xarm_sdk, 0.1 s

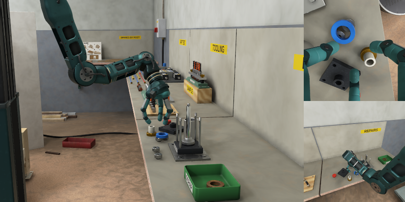R 469 61 79, 0 0 -100, -59 81 0, 57, tips 0 -37 153, 32 18 153, -32 18 153. Base. Camera 192 -1298 433, 18 96 -20, 98 -18 -1
arm.set_servo_cartesian([469.3, 61.4, 79.2, -179.9, -0.2, -143.6])
arm.set_gripper_position(328)
arm.move_thumb(0.0, -36.5, 152.5)
arm.move_index(31.9, 18.4, 152.8)
arm.move_middle(-32.0, 18.5, 152.8)
base.move(0.0, 0.0, 0.0)

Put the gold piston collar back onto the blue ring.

arm.set_servo_cartesian([461.0, 87.4, 80.2, -179.9, -0.2, -133.6])
arm.set_gripper_position(329)
arm.move_index(32.4, 18.6, 152.7)
arm.move_middle(-32.5, 18.9, 152.7)
base.move(0.1, 0.0, 0.0)
